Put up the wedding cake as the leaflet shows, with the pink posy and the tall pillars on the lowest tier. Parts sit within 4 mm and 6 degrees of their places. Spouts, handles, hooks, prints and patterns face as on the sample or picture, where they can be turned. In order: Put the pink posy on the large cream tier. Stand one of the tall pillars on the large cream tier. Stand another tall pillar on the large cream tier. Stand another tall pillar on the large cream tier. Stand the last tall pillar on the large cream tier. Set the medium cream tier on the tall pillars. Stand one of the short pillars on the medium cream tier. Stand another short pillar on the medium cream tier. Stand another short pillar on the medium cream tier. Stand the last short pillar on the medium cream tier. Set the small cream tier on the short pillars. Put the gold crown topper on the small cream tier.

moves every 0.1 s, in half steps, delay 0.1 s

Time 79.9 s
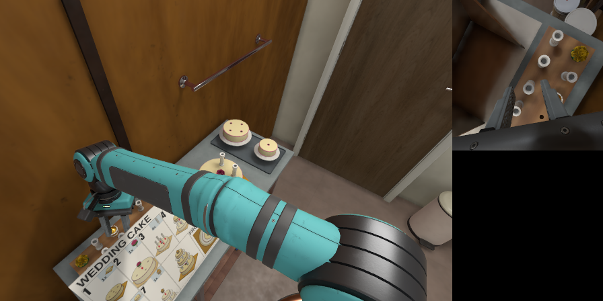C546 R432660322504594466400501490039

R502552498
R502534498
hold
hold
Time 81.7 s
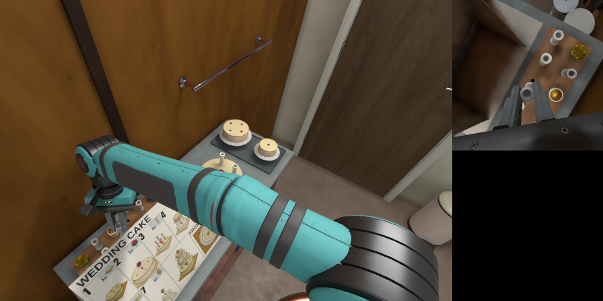C546 R437649327501595468400499493017

R584420581514508509500
R586422584514510509500
R587422585516510509500
R588422586516510508500
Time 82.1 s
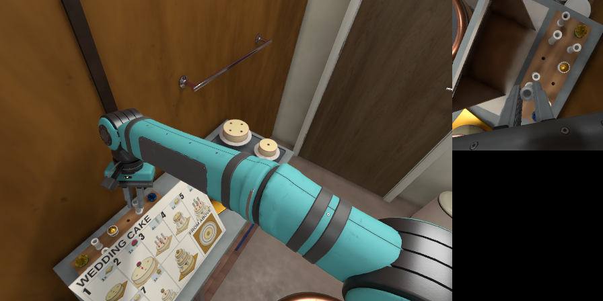C546 R448638338496597474400495497017

R589424585514508508500
R592428586514508508500
R597438585512502506500
R604452584508498504500
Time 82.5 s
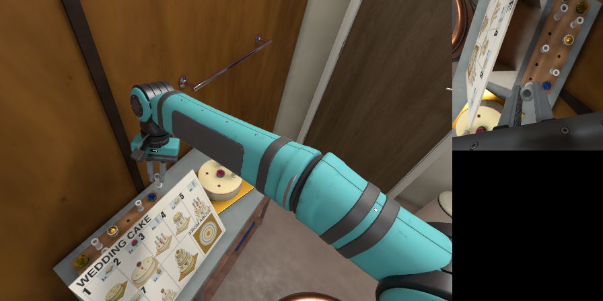C546 R464625354489598483401489501017

R612476580504488500500
R615502574500480496500
R612534562494470490500
R607558549488464486500
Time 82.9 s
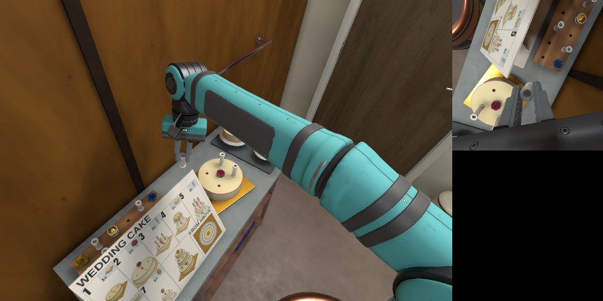C546 R480623365490598483401489495017

R596576535485460485500
R586586522484458484500
R577592515483458483500
R567592511483460484500
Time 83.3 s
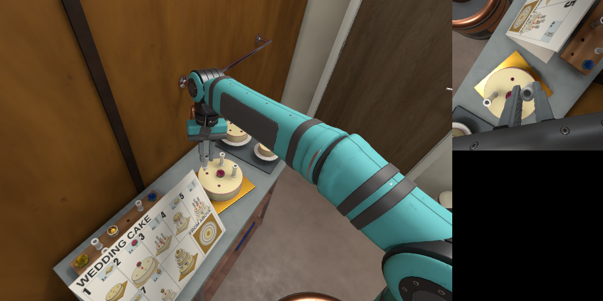C546 R496637372505596474404497471017

R552584509487468488500
R535570504493480491500
R517546500
R507524499499496497500
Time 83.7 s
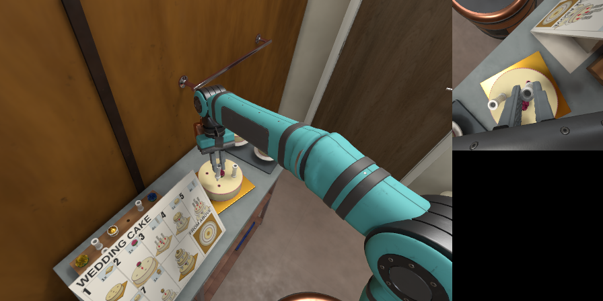C546 R503648373514594469409500458017

hold
R501500498
hold
hold
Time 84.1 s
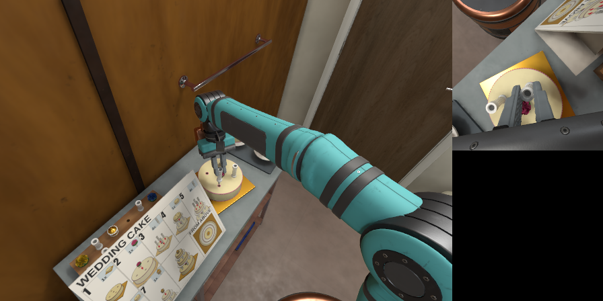C546 R503651373515594469409500458017

hold
hold
R498496495
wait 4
R501508498
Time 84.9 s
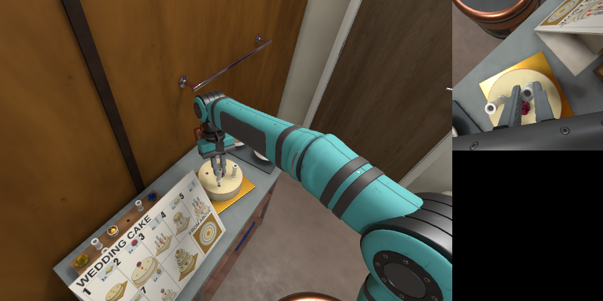C546 R503651373515594469409500458017

R501518498
R501524498
R501526498
R501532498
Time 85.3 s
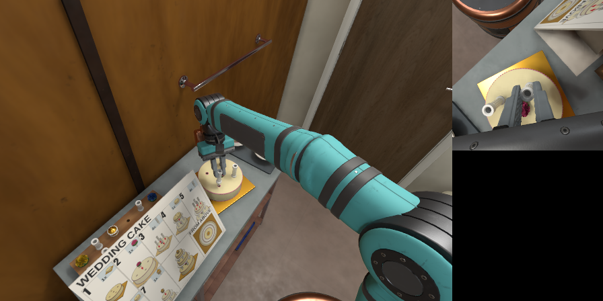C546 R503654373515594469409500458017

R501536498
R501530498
hold
hold
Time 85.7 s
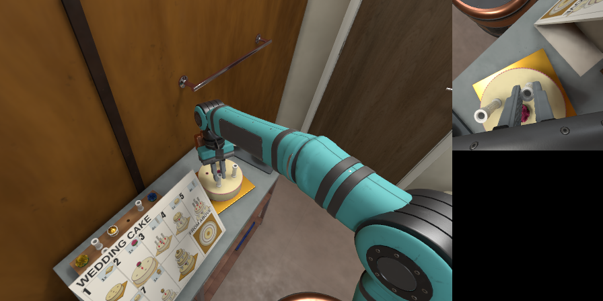C546 R503659373515594469409500458017

hold
hold
R499498497503500499522
hold
hold
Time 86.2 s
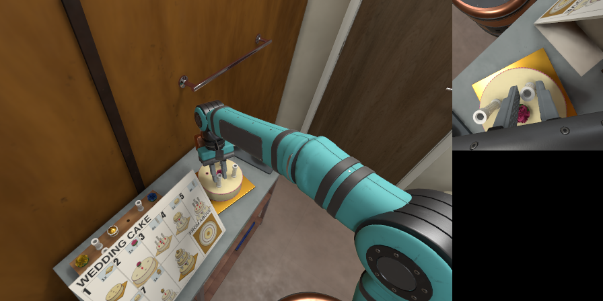C546 R503659373515594470409501458039

R502498496500500500500
R502484496
R501458498
R485432495501504503500
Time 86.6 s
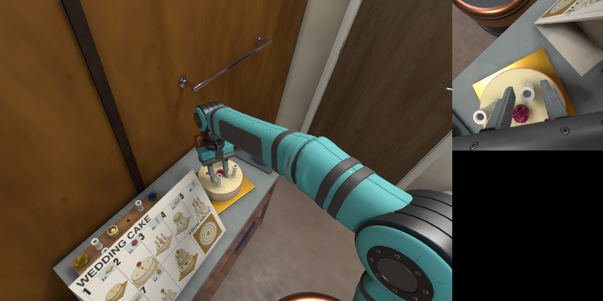C546 R503658373515594469409501458039

R455416488501514503500
R419416479503524503500
R390426473504532506500
R372440466504538506500
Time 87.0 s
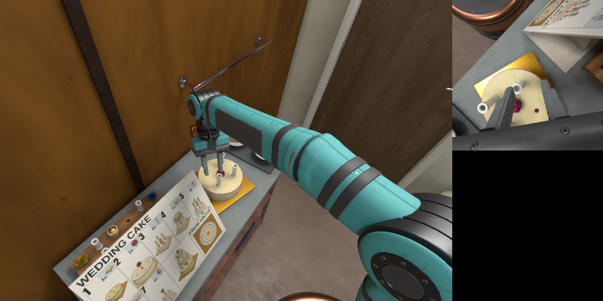C546 R493645371510595470406500467039

R362452458502540507500
R361462447500538506500
R362472437499536506500
R368482424497532504500
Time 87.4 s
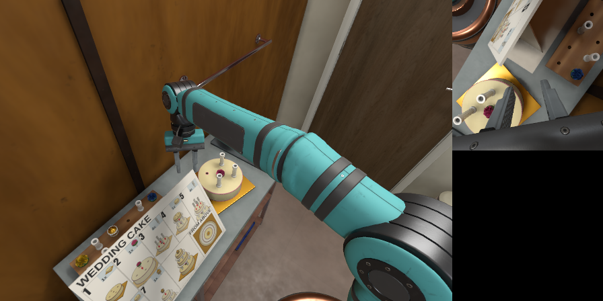C546 R469638362500595469401497490039

R373494413494528503500
R382506402492522501500
R391518395488518502500
R400530386486514500500
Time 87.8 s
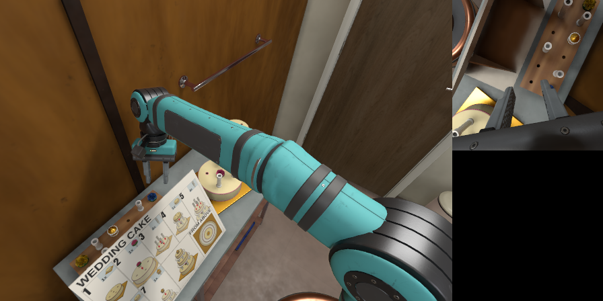C546 R450639348496594465400496502039

R409540382486510498500
R416546378484506499500
R420546377484504499500
R421548379484504499500
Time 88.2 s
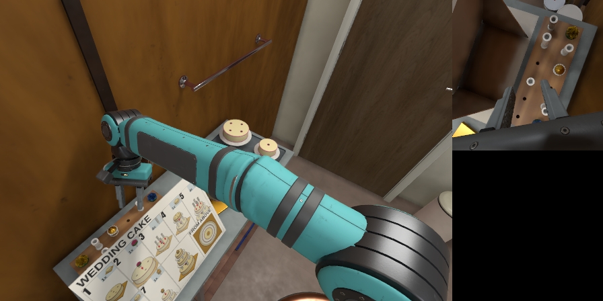C546 R437646331495591459400498506039

R424548380484504497500
R433548393486504497500
R450550418488502499500
R469542449
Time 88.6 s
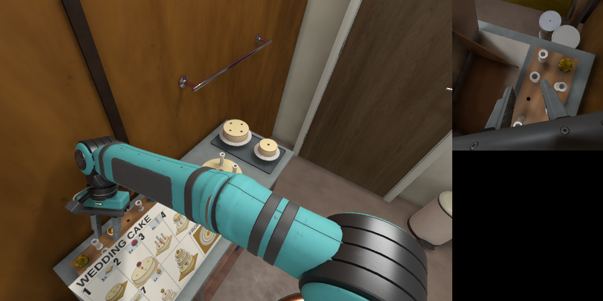C546 R426654314496588452400500508039

hold
R495510488498500500500
hold
hold
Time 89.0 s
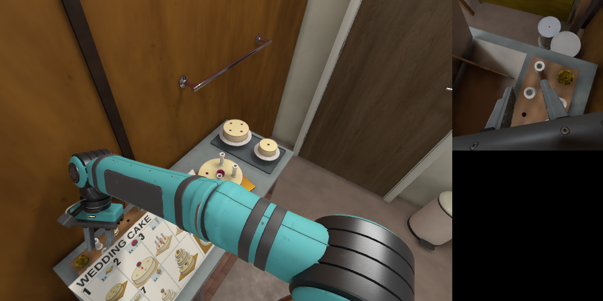C546 R424657311496587450400500508039

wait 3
R502498502
R504498502
hold
hold
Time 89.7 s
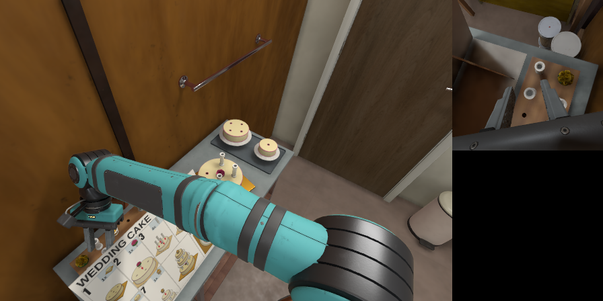C546 R424657311496587450400500508039

R502498500
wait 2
R502520500
R502542500
R502556500
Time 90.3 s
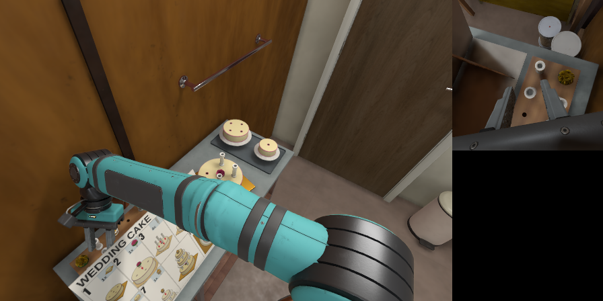C546 R424660311496587450400500508039

R502552500
R502534500
hold
hold
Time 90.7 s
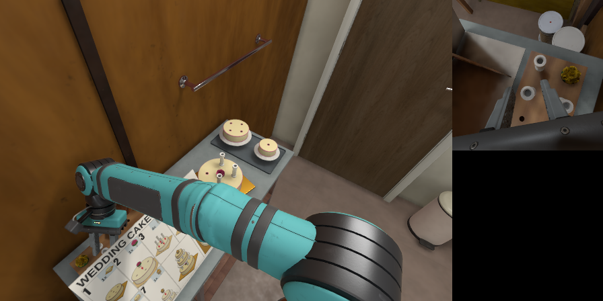C546 R424667311496587450400500508039

R502500500500500500477
hold
hold
hold
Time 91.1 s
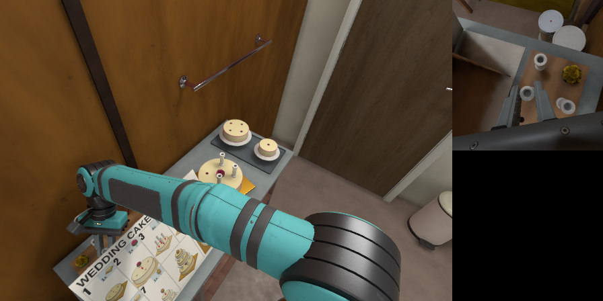C546 R424667311496587450400500508018

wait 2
R500474500500500500495
R500452498
R502428498
R504416502500502502500
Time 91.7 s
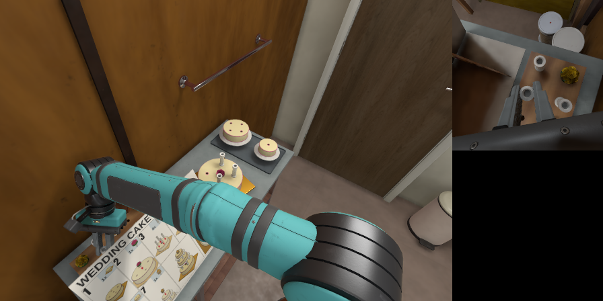C546 R424660311496587450400500508018

R518414522502506502500
R535420549502512502500
R555432576502518504500
R569446596504522503500
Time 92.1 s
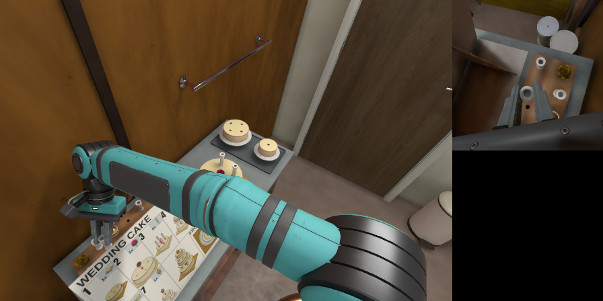C546 R430648319492587452401499515018

R578458607505524503500
R582462613505524503500
R585468614505524503500
R588472614503524503500
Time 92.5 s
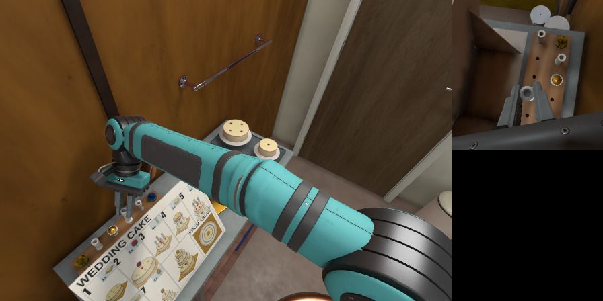C546 R441643335484588455404497526018

R589480611503524503500
R593484608503524501500
R595492607502522499500
R597498605500520500500
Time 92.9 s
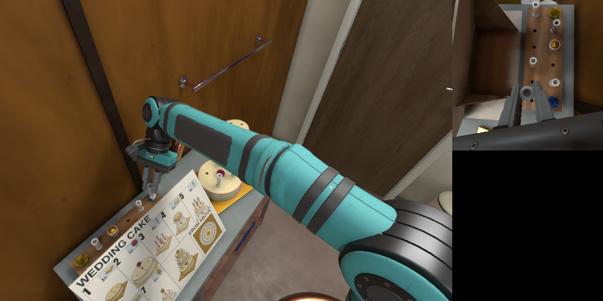C546 R455640352477588458408495539018

R599506604499520498500
R602512602497518499500
R604518597496518497500
R605522595496516497500
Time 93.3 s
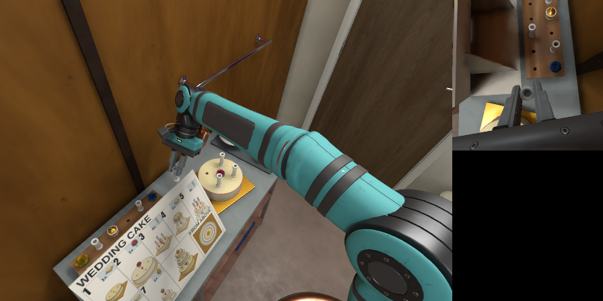C546 R471642369473587459413496549018

R605524592495516496500
R598528587495514496500
R581532569495510496500
R557536548498508497500
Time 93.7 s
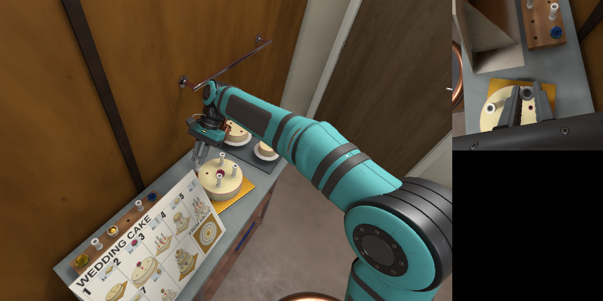C546 R487647383471586459417499556018

R532526524
R514516510
hold
hold
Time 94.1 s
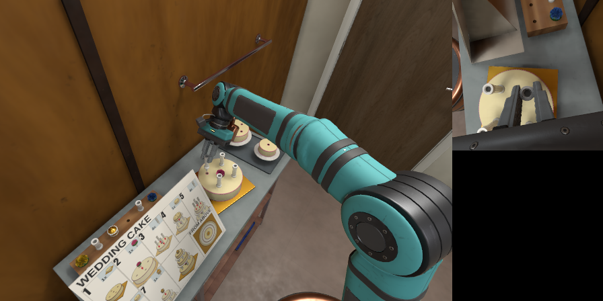C546 R491651387472587459418500557018

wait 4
R499496496
hold
hold
R499496496
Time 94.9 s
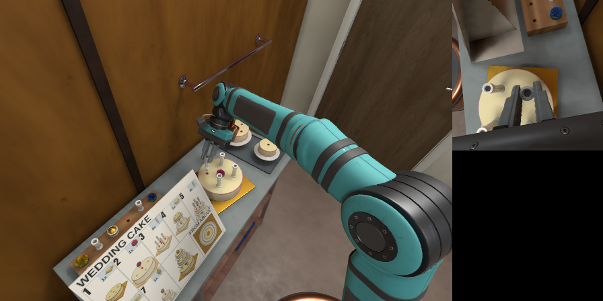C546 R490651387472587459418500557018

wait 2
R500506497
R500516497
R500524497
R499528498
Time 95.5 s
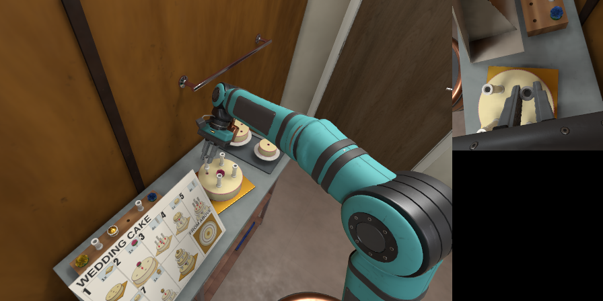C546 R490653387472587459418500557018

R499532498500500500500
R500534497
R502528499
hold
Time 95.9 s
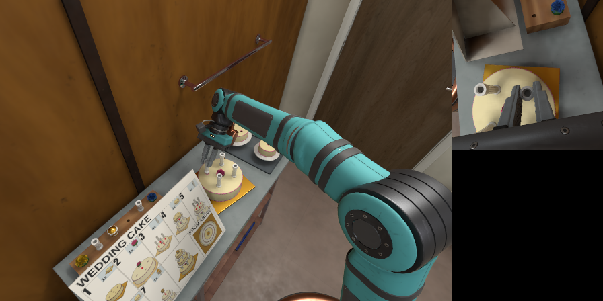C546 R490658387472587459418500557018

hold
R500498497
hold
hold
R500496497500500500521
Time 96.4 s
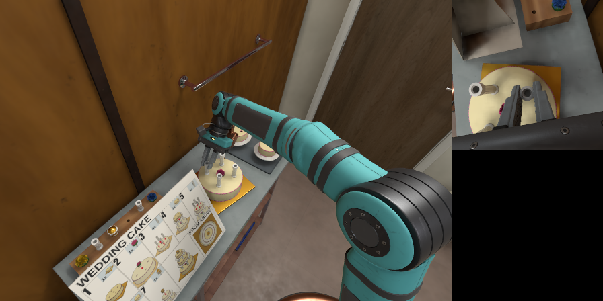C546 R490659387472587459418500557018

hold
hold
hold
R500484497
R500462497
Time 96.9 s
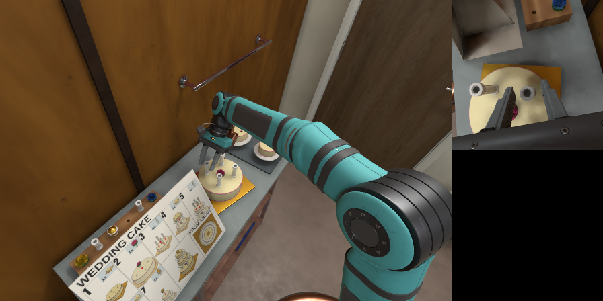C546 R490659387472587459418500557039

R515442507502500503517
R539434519503498508500
R569446537508496514500
R593466553510496520500
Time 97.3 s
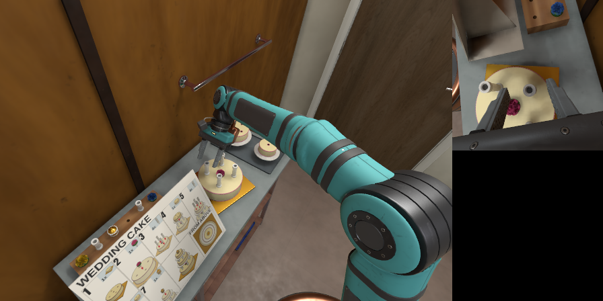C546 R493651388470586460418498557056

R610484561512496523500
R618494566513496525500
R622496569513494525500
R623496568514494527500
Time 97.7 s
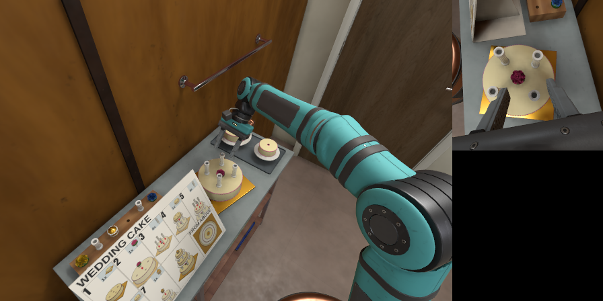C546 R513648400458584465418482554056

R622498569514494527500
R622498567513496527500
R622502568515496526500
R622508568516496528500
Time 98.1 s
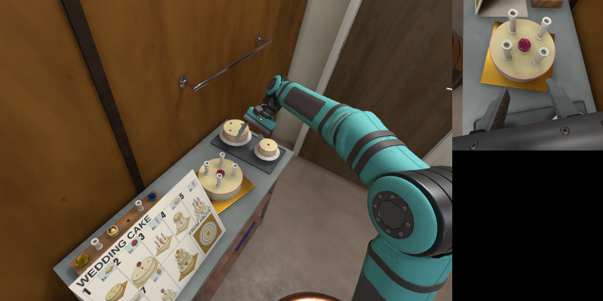C546 R532648411447579469420466549056

R620516567515494531500
R619524566516492532500
R617532565517492534500
R615538562519492538500
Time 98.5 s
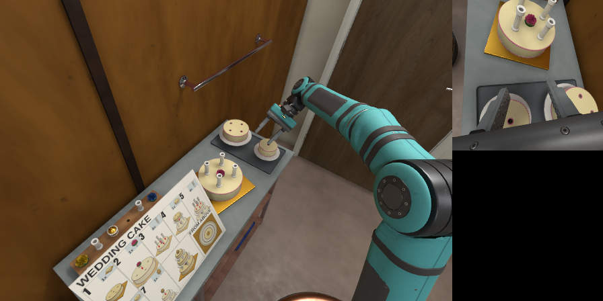C546 R551652422435571473426448543056

R611546563520492540500
R609554560520492541500
R605560559520492542500
R601564554522492541500
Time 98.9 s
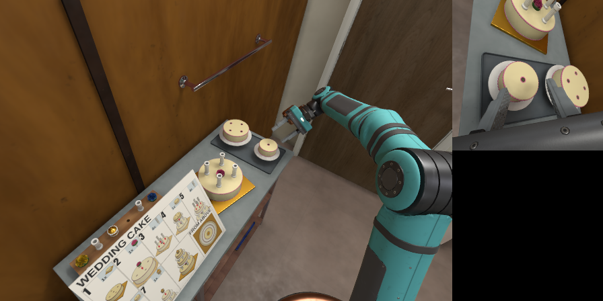C546 R569660432422558477438429533056

R590560548519492537500
R574550538515494531500
R551534527510496522500
R530518513
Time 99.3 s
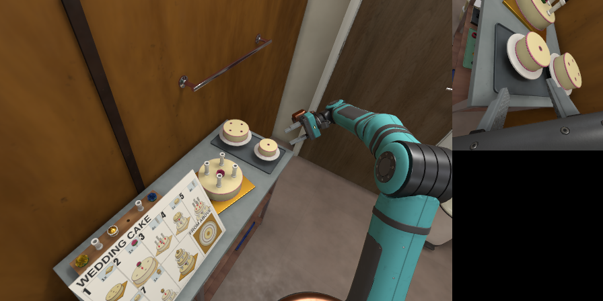C546 R581669439414545478450417524056

R514506504503498505500
R504500500
hold
hold
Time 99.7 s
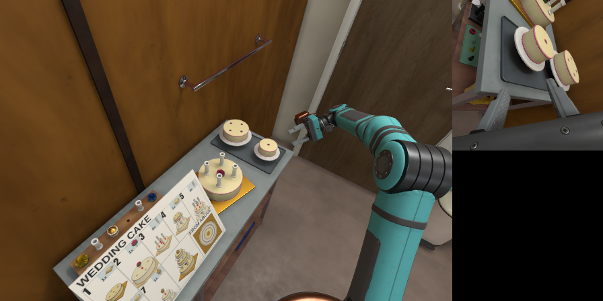C546 R583671440412543478453415522056

R482496509504500507500
R461498521508498516500
R434500538516496526500
R415500550520494533500
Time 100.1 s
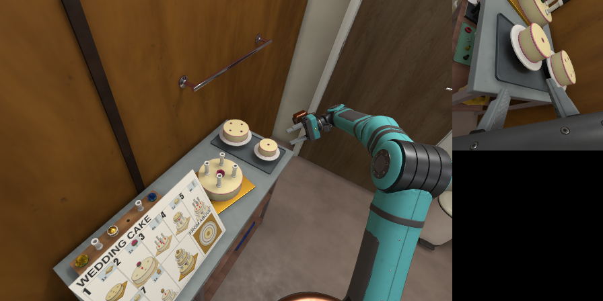C546 R578671443410538479458411518056

R404500558524494537500
R398498561524494540500
R394500556524494540500
R393498549521496537500
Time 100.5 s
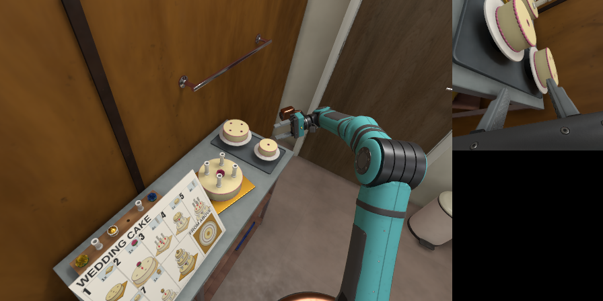C546 R563671453405522479477403505056

R403498531515498529500
R419498515510498518500
R448496502
hold
